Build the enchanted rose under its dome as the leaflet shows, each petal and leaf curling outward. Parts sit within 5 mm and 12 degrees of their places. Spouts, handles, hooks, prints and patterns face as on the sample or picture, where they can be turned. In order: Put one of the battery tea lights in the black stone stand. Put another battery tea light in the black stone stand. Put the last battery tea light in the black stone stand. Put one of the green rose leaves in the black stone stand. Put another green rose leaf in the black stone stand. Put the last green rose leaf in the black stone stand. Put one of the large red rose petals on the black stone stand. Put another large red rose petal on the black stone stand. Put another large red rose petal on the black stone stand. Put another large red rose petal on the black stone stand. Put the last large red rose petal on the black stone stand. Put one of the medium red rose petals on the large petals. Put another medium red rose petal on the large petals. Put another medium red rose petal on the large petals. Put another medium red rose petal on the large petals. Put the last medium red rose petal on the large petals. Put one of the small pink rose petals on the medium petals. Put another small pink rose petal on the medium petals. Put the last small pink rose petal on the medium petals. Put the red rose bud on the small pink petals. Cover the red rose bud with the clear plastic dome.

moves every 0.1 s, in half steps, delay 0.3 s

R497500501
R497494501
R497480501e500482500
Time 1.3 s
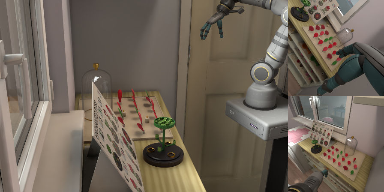C521 R582593673500600500408500461081t513490603i518589604m503590605e654560628

R498462499e500464500
R498452499e500448500
R498454499e501450498
R497468501e500464500
hold
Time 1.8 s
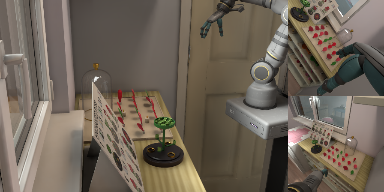C521 R582590673500600500408500461081t513490603i518589604m503590605e654558628

hold
hold
hold
B505500495
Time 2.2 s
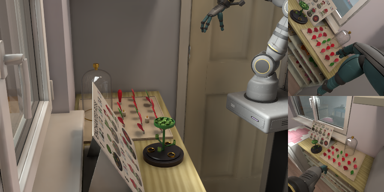C521 R582584673500600500408500461081t513490603i518589604m503590605e654552628

B518500483
B534499469
R489502496 B548497456
B556496448
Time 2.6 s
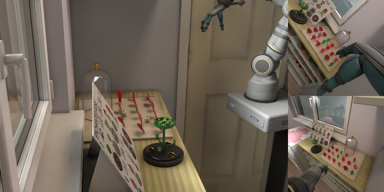C521 R581584674500600500407499463081t513490603i518589604m503590605e652551627

B560496444
B558497445
B551497451
B540498463
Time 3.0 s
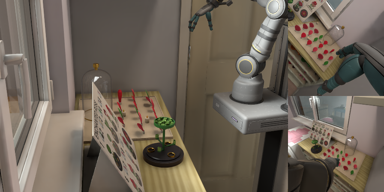C521 R564584676500600500403500476081t513490603i518589604m503590605e629551620

B525499477
hold
hold
hold
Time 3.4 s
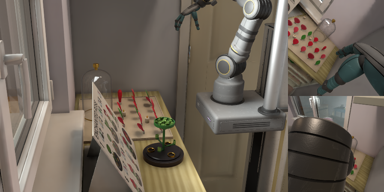C521 R552584679500600500401500487081t513490603i518589604m503590605e613551617

hold
hold
hold
hold
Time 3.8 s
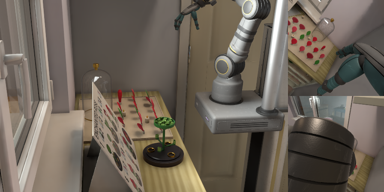C521 R553584680500600500401500487081t513490603i518589604m503590605e610551617

R490512489498492499500t500501501i500499501m500498500
R479528476496482500500t500507501i500493501m500493500
R462552455492468498500t500511501i500488501m500488500
R447574437490454497500t500514501i500490500m500488500
R432592421489442496500t500512500i500494499m500488500
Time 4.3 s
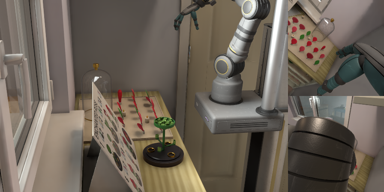C521 R552584680500600500401500487081t513490603i518589604m503589605e610551617

R423604409487434495500t500512500i500493499m500488500
R419610404486432492500t500512500i500490500m500488500
R418612402486430492500t500512500i500489500m500488500
R418612402487430490500t500504500i500489500m500495500
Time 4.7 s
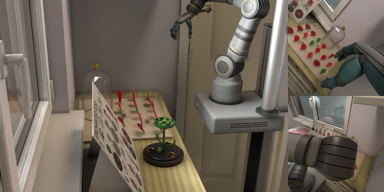C521 R543597669503600495408500461056t513506605i518575606m503573605e609550621

R419612400487430490500t500503500i500495500m500496500
R419612400490430489500t500502499i500498499
R420612398491430488500t501512497i500493498m500494498
R419612397494430487500t500501500i500498500m500499500
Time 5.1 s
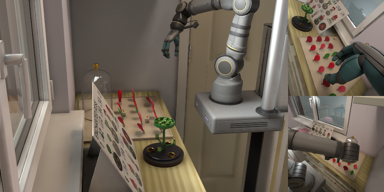C521 R531615653511599490430501428033t513516605i518562606m503562605e597548631

R419612397494430487500t500507499i500494499m500497499
R419612397495430485500t499496501i500502501m500502501
R419612400496432486500t500497501
R426610408498438487500
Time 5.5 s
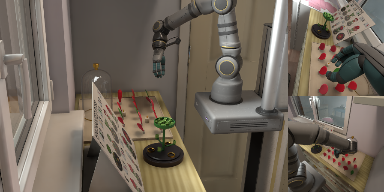C521 R520631638521597491459501409022t513523603i518557604m504558604e580549637

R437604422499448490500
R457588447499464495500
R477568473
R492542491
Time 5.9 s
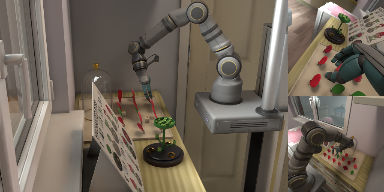C521 R506651620532595500501500400027t513520605i518559605m503560605e549565639

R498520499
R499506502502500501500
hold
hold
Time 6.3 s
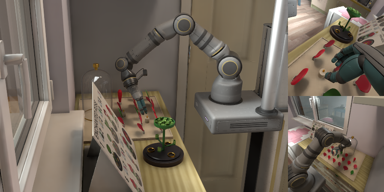C521 R503661615534594504513499401028t513519605i518559605m503560605e543572638

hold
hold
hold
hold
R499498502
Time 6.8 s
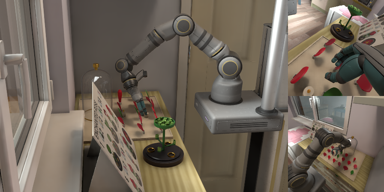C521 R502662616534594504513500401028t513519605i518559605m503560605e543572638

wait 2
R501490519500506500500
R500482539500514500500
R498474571500524500500
R498476587500530500500
R499496573500526500500
R499520546
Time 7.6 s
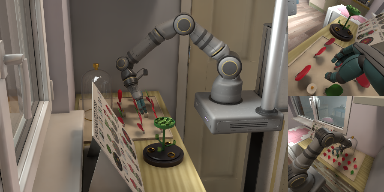C521 R502661619534594503508500400028t513519605i518559605m503560605e543571639

R499526518
hold
hold
hold
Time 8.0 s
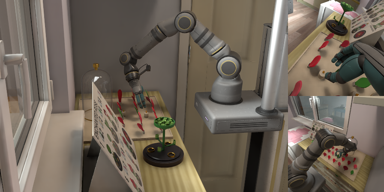C521 R502660630534594499495500400028t513519605i518559605m503560605e546570644

R500500500
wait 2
R504510500
R509522501
R513532501
R516538500
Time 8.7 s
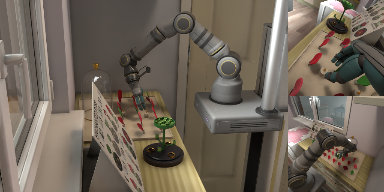C521 R502662630534594499495500400028t513519605i518559605m503560605e545571644

R514536499
R513534498
R509522501
R504512500
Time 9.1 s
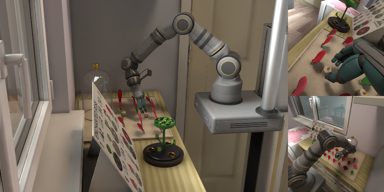C521 R504667630534594499495500400028t513519605i518559605m503560605e544573645

hold
Rt500504500i500497500m500497500
Rt500506500i500494500m500495500
Rt500506500m500495500
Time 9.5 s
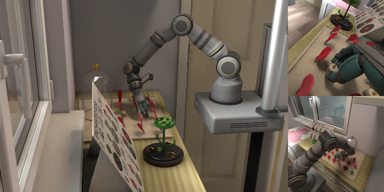C521 R505671630534594499495500400028t513519605i518559605m503560605e543574645

Rt500505500i500494500m500495500
Rt500505500i500494500m500495500
Rt500500499i500498500m500495500
Rt500504499i500497499m500499499
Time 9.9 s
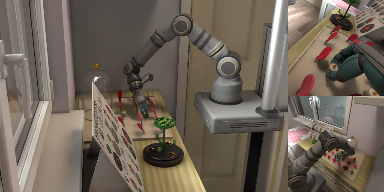C521 R505671630534594499495500400018t513524605i518554606m503555605e543574645

Rt500509497i500495498m500499498
Rt501514496i500493497m500498498
hold
R500498500t501511497m500496499
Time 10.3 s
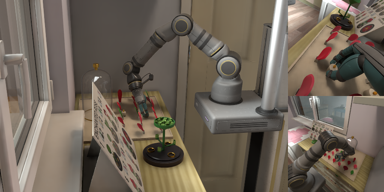C521 R505671630534594499495500400015t513524605i518552606m503552606e543574645

R500492500t501507498i499496499m500497499
R500484500
R500472500
R499462502
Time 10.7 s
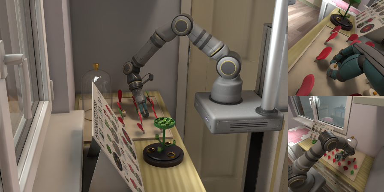C521 R505671630534594499495500400013t513526604i518551605m503553605e543574645

R499460502
R499466502
R500478500498500499500
hold
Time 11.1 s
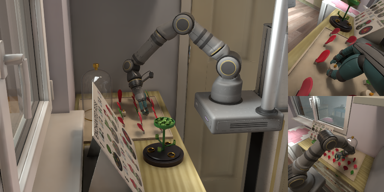C521 R505667630534594499495500400014t513526604i518552605m503553605e545572645

R500496500
hold
hold
R500482500
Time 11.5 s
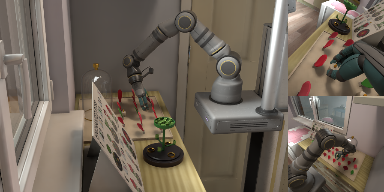C521 R505663630534594498495500400014t513526604i518552605m503553605e546570645

R500466493
R500460461
R501466422
R499476382
R499484358
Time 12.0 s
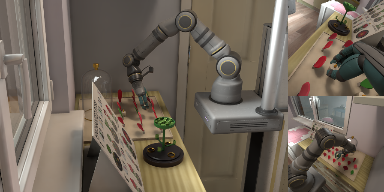C521 R505661629534594498495500400014t513526604i518552605m503553605e547569644

R500492345499500502500
R500494340
R500494338t500508498i500494498
R501494336499502502500t500509498i500493498m501496499
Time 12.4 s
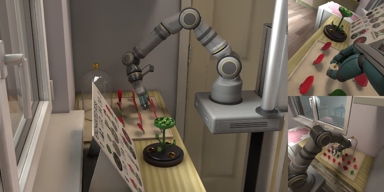C521 R505656614534594498495500400014t513526604i518552605m503553605e549565639

R500494338t500511497
R500494338
R501494339499500502500t501511497
R503498344
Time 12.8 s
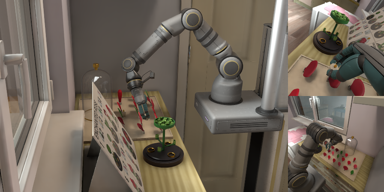C521 R505655588534594498495500400013t513526604i518551605m503553605e549565630

R510516364498500503500
R515538395
R518550434
R516548468
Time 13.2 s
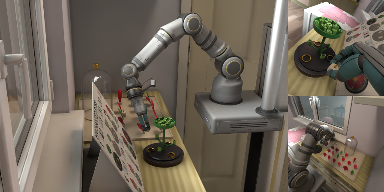C521 R506655558533594499495500400013t512527604i518551605m504553605e545571618

R511532490t502509497i499494498
Rt502507498i499495498m500497498
R501506503
Rm500497499
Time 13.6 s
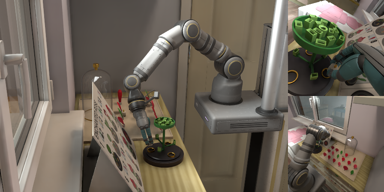C521 R508661547532595498495499400013t512527604i518551605m504553606e543575614

Ri500496499
hold
R501500503
R502504504502500501500
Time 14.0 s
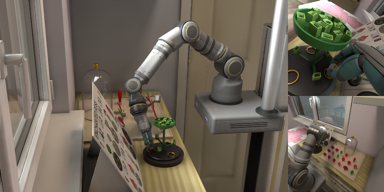C521 R509664547532595498495499400014t513526604i518551605m504553605e543575614

R502506504503500502500
R502508504
R501510503
R499512502502500501500
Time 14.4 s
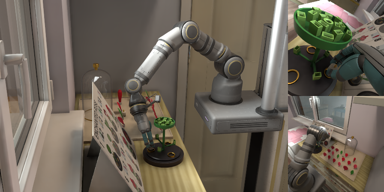C521 R509664547532595498495499400014t514526604i518552605m504553605e543575614

R499512502
hold
hold
Rt500509498i499494498
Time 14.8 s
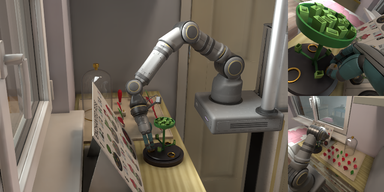C521 R509666547531595499495501400014t514526604i518552605m504553605e543576613

Rt500510497
Rt500511497i499493498m500496499
Rt500508498i500495499m500497499
Rt500503500i500498500m500499500
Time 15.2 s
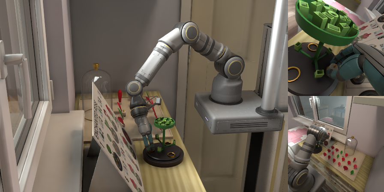C521 R509666547531595499495501400013t514526604i518551605m504553605e542576613

Rt500499500i500501500m500501500
Rt500499500i500502500m500502500
Rt500498499i500502499m500503500
Rt500498500i500503500
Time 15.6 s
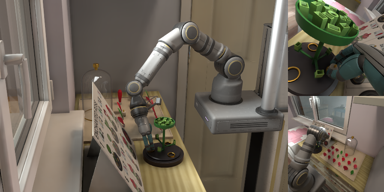C521 R509666547530595499495501400015t513525605i518551606m504553605e542576613

Rt501497500i500503500m500504501
Rm500504501
Rt500499500i500503500m500502500
Ri500502500
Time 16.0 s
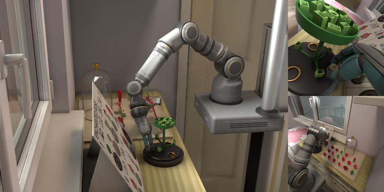C521 R509667547531595500495501400019t513523604i518554605m504555605e542576613

R499496502
R495482501
R489464503e512486495
R481440510502502501500
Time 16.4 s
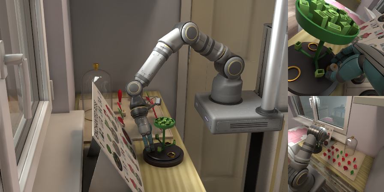C521 R509667547531595500495501400024t513521605i518557605m504558605e542576613

R478424522502504504500t499498500i500502500m500502500
R483426557507510511500
R491438594511516520500
R500454627516518532500
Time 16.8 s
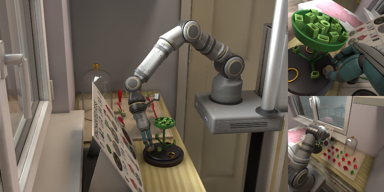C521 R507661548530595500495502400024t513521605i518558605m504558605e544574613

R504462644519516543500t500499500
R505462646517506554500
R502458640514494564500
R493456623509482572500
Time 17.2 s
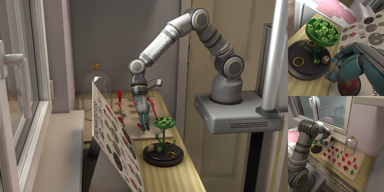C521 R505650566515599505484507401028t513520605i518559605m504560605e557560621

R478462601503474574500
R442484568498474566500
R404510537496478555500
R374538505495486536500
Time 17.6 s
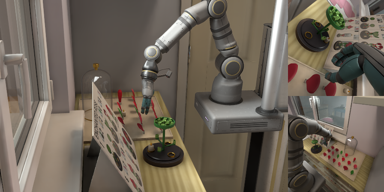C521 R504644584482598509486507401028t513519605i518559605m504560605e571552627

R364556483497492521500
R363566464496496507500e367576490
R367572455498500499500
R379570450497502494500
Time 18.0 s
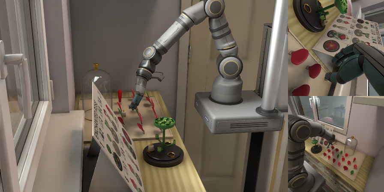C521 R488646590454589503496502400028t513519605i518559605m504560605e569552631

R394564452498504492500
R418550462
R441536470500502496500
R466520483
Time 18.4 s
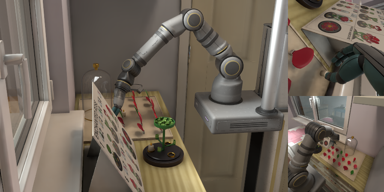C521 R467657583455589502496500400028t513519605i518559605m504560605e549565628

R484510491
hold
hold
hold
